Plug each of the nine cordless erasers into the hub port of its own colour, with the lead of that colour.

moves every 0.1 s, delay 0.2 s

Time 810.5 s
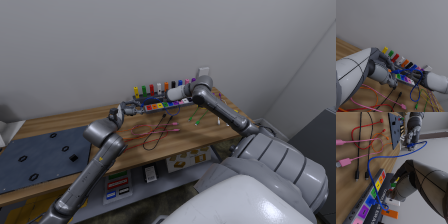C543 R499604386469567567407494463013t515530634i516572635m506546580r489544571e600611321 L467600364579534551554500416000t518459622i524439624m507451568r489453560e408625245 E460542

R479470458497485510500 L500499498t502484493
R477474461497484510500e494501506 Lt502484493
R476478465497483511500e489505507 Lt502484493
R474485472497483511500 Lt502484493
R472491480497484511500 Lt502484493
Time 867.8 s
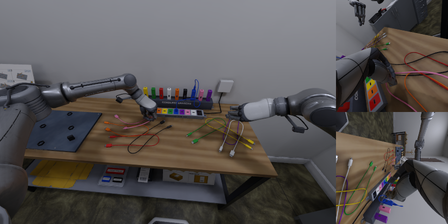C543 R570594346480567572404500473015t515529634i516573635m507547580r489543571e649584249 L478628366500600500405500533000t518456624i519444624m507452569r489454561e392563322 E504542

L519516492e512508505
L513511494e510509504
L506505497
hold
hold
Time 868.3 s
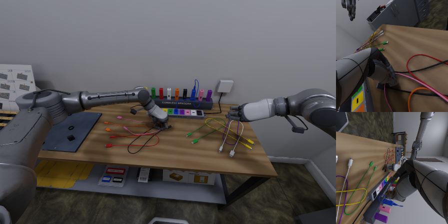C543 R570594346480567572404500473015t515529634i516573635m507547580r489543571e649584249 L489639362500600500405500532000t518456624i519444624m507452569r489454561e397568324 E504542

hold
L500500499
hold
Lt501494497i501504497m500500501r500500501
Lt500501498i500497498m499499504r500501504
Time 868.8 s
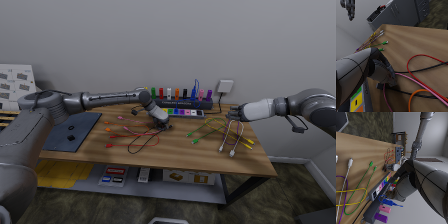C543 R570594346480567572404500473015t515529634i516573635m507547580r489543571e649584249 L490639362500600500405500532000t518456624i519444624m507452569r489454561e397568324 E504542

Lt499509499i499490500m499501505r500503507
Lt498511499i498488500m500501508r500502508
Lt498510500i498490501
Lt499505500i499493500m500500505
Lt500501500i499495500
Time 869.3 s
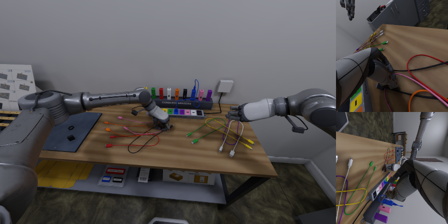C543 R570594346480567572404500473015t515529634i516573635m507547580r489543571e649584249 L490639362500600500405500532008t517467622i518432623m507453578r489457570e397568324 E504542

hold
L499496499
L499490499i500500501
L499480499i500502500
L499469499i500503500
